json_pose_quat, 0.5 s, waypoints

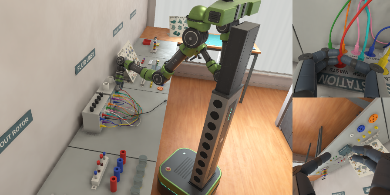R 395 -341 1088, 47 6 -88, 17 97 16, 47, tips 0 -33 130, 12 32 131, -12 31 130. L 602 308 950, 12 -9 -99, -47 87 -14, 2, tips 0 7 125, 12 -12 130, -12 -12 130. Base. Camera -547 1418 1895, 52 -67 -53, -76 -65 7
{"right": {"position": [0.395, -0.341, 1.088], "rotation": [0.239, 0.101, 0.964, 0.058], "gripper": 0.047, "thumb": [0.000, -0.033, 0.130], "index": [0.012, 0.032, 0.131], "middle": [-0.012, 0.031, 0.130]}, "left": {"position": [0.602, 0.308, 0.950], "rotation": [0.046, -0.247, 0.966, -0.059], "gripper": 0.002, "thumb": [0.000, 0.007, 0.125], "index": [0.012, -0.012, 0.130], "middle": [-0.012, -0.012, 0.130]}, "base": [0.000, 0.000, 0.000]}

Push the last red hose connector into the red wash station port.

{"right": {"position": [0.399, -0.339, 1.087], "rotation": [0.237, 0.101, 0.965, 0.056], "thumb": [0.000, -0.033, 0.129], "middle": [-0.012, 0.032, 0.130]}, "left": {"position": [0.602, 0.307, 0.951], "rotation": [0.060, -0.246, 0.966, -0.057], "gripper": 0.000, "thumb": [0.000, -0.010, 0.112], "index": [0.012, 0.006, 0.119], "middle": [-0.012, 0.007, 0.119]}, "base": [0.001, 0.001, 0.000]}
